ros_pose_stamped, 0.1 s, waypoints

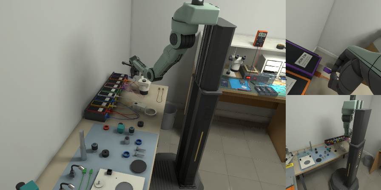R 315 -657 824, 11 -3 -99, -37 -93 -2, 0, tips 22 46 129, 25 63 131, 8 54 78, -13 51 69. Base. Camera 406 1177 1745, -9 -85 -52, -100 7 6
pose: {position: {x: 0.3148, y: -0.6565, z: 0.8238}, orientation: {x: 0.980, y: -0.189, z: 0.059, w: 0.002}}
gripper: {position: 0.0000}
thumb: {thumb_x: 0.0222, thumb_y: 0.0456, thumb_z: 0.1287}
index: {index_x: 0.0253, index_y: 0.0628, index_z: 0.1312}
middle: {middle_x: 0.0085, middle_y: 0.0535, middle_z: 0.0777}
ring: {ring_x: -0.0134, ring_y: 0.0508, ring_z: 0.0690}
base: {forward: 0.0000, left: 0.0000, turn_left: 0.000}

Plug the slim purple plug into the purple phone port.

pose: {position: {x: 0.3207, y: -0.6573, z: 0.8216}, orientation: {x: 0.984, y: -0.169, z: 0.062, w: -0.005}}
thumb: {thumb_x: 0.0224, thumb_y: 0.0498, thumb_z: 0.1266}
index: {index_x: 0.0261, index_y: 0.0579, index_z: 0.1288}
middle: {middle_x: 0.0085, middle_y: 0.0538, middle_z: 0.0769}
ring: {ring_x: -0.0134, ring_y: 0.0516, ring_z: 0.0682}
base: {forward: 0.0001, left: 0.0000, turn_left: 0.001}
